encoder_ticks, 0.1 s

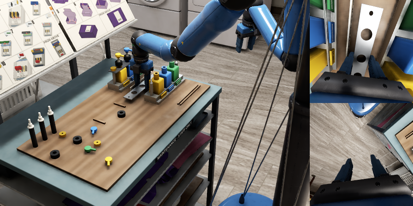R joints 28 -18 139 0 -113 0, 301 -337 165, 14 -8 -99, 48 88 -1, 53. L joints -19 37 47 0 -84 115, 609 32 44, 0 0 -100, -99 -10 0, 44. Torso joints 804. Base. Camera -419 1220 941, 53 -66 -54, -79 -61 -3
2372,1848,3631,2044,768,2049,53,1830,2467,2582,2047,1096,3358,44,804,0,0,2048

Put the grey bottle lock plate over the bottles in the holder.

2374,1848,3632,2044,769,2048,53,1817,2431,2752,2047,961,3371,34,804,0,0,2048
